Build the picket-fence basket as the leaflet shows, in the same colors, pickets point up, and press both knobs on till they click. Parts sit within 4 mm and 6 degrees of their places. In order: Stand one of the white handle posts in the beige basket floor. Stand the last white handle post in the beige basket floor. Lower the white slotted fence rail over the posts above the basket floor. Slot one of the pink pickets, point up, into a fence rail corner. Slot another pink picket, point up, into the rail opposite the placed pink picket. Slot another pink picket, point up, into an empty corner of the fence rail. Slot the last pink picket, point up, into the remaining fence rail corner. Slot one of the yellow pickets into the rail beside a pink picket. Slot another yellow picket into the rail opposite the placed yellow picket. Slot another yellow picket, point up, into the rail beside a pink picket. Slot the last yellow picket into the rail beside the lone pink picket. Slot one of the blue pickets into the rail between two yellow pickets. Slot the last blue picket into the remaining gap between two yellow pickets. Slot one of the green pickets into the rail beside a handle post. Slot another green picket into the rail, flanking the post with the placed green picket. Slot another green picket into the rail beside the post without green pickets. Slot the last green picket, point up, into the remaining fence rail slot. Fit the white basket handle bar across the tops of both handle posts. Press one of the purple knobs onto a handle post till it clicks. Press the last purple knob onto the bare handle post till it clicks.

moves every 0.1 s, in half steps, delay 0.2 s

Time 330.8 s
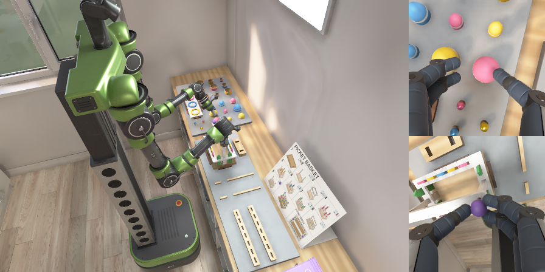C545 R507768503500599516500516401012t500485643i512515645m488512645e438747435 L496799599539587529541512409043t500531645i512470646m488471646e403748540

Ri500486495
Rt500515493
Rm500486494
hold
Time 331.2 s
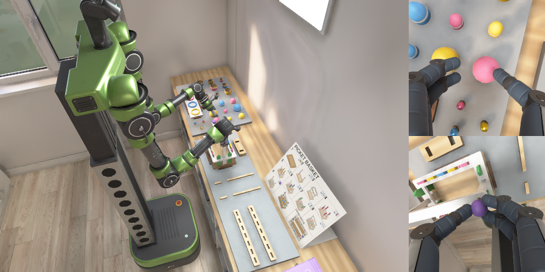C545 R507768503500599516500516401009t500487642i512515646m488512645e438747435 L496800599539587529541512409043t500531645i512470646m488471646e403748540

R498502498
R498506498
R498510498
R498512500
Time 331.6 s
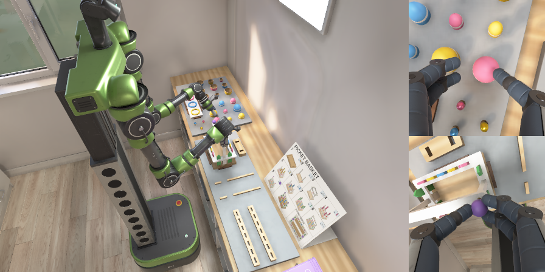C545 R507768503500599516500516401009t500487642i512515646m488512645e438747435 L496800599539587529541512409043t500531645i512470646m488471646e403748540

R498514500
R498516500
R498516498
R498514498
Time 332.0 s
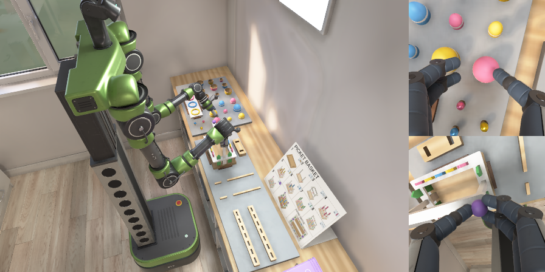C545 R507771503500599516500516401009t500487642i512515646m488512645e437747435 L496800599539587529541512409043t500531645i512470646m488471646e403748540

R498510498
hold
hold
hold
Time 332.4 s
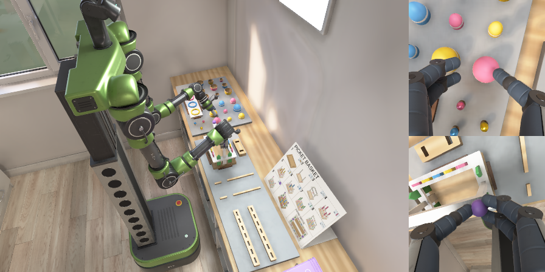C545 R507773503500599516500516401009t500487642i512515646m488512645e436747434 L496800599539587529541512409043t500531645i512470646m488471646e403748540

hold
R498506500
R498510500
Rt500517492i500485494m500485494
Rt500520490i500483494m500483493
R498508498t500523488i500482493m500481492
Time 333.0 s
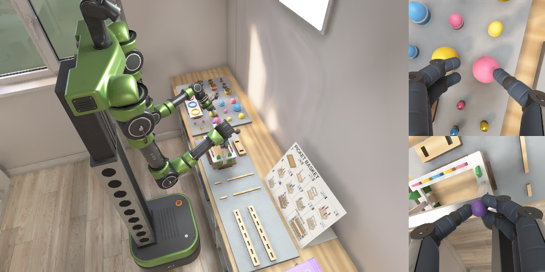C545 R507773503501599516500516401009t500487643i512514645m488512645e436747434 L496799599539587529541512409043t500531645i512470646m488471646e403748540

Rt500524487i500481492m500480491
hold
Rm500481491
R498510498
R498514498
R498516498
